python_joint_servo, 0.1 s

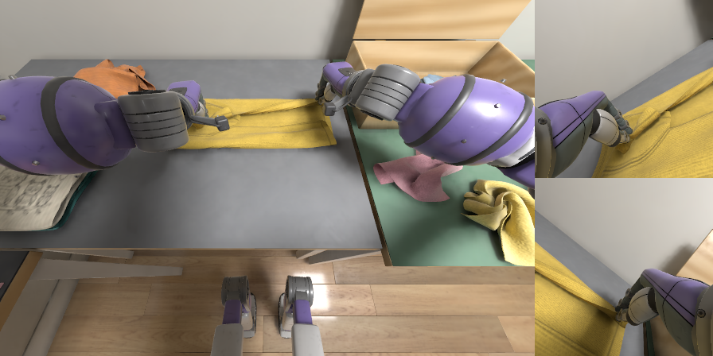R joints 93 53 -69 115 -161 56 -117, 617 -149 31, 40 7 -92, 90 16 40, 0, tips 15 39 125, 22 49 125, 8 50 126, -12 47 122. L joints 109 54 -90 133 17 -88 93, 534 162 38, 34 6 -94, -92 -17 -34, 0, tips 12 -41 125, 22 -50 125, 3 -53 126, -13 -47 122. Torso joints 279. Base. Head 0 62. Camera 188 0 362, 47 0 -88, 0 -100 0
right.servo_j([1.617, 0.921, -1.197, 2.012, -2.812, 0.983, -2.039])
right.gripper.move(0.000)
right.move_thumb(0.015, 0.039, 0.125)
right.move_index(0.022, 0.049, 0.125)
right.move_middle(0.008, 0.050, 0.126)
right.move_ring(-0.012, 0.047, 0.122)
left.servo_j([1.908, 0.934, -1.571, 2.323, 0.296, -1.544, 1.616])
left.gripper.move(0.000)
left.move_thumb(0.012, -0.041, 0.125)
left.move_index(0.022, -0.050, 0.125)
left.move_middle(0.003, -0.053, 0.126)
left.move_ring(-0.013, -0.047, 0.122)
torso.move(0.279)
base.move(0.000, 0.000, 0.000)
head.move(-0.001, 1.083)

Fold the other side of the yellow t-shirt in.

right.servo_j([1.616, 0.920, -1.196, 2.013, -2.818, 0.983, -2.036])
right.move_thumb(0.019, 0.075, 0.108)
right.move_index(0.018, 0.028, 0.115)
right.move_middle(0.005, 0.039, 0.121)
left.servo_j([1.908, 0.932, -1.570, 2.322, 0.299, -1.549, 1.616])
left.move_thumb(0.019, -0.076, 0.107)
left.move_index(0.019, -0.030, 0.116)
left.move_middle(0.005, -0.041, 0.121)
